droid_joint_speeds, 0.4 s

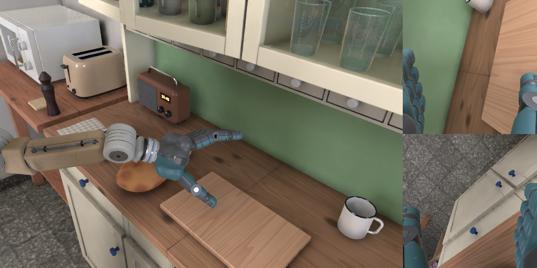R joints 51 12 48 14 -97 -84, 663 -242 106, 0 0 -100, 0 100 0, 156, tips 0 -96 181, 43 93 184, 14 93 184, -14 93 184, -43 93 184. L joints 3 -1 100 -21 -38 51, 643 282 140, 90 20 -39, -23 -55 -80, 156, tips 0 97 180, 43 -93 183, 14 -93 183, -14 -93 183, -43 -93 183. Torso joints 673. Camera 584 -384 676, 2 84 -55, 100 0 3

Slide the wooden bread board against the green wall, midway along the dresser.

[0.00, 0.00, 0.01, 0.00, 0.00, 0.00, 0.00, 0.000, 0.000, 0.000, 0.000, 0.000, 0.000, 0.000, 0.000, 0.000, 0.000, 0.000, 0.000, 0.000, 0.000, 0.000, 0.20, -0.13, -0.18, 0.43, -0.47, 0.32, 0.00, 0.000, 0.000, 0.000, 0.000, 0.000, 0.000, 0.000, 0.000, 0.000, 0.000, 0.000, 0.000, 0.000, 0.000, 0.000, 0.000]
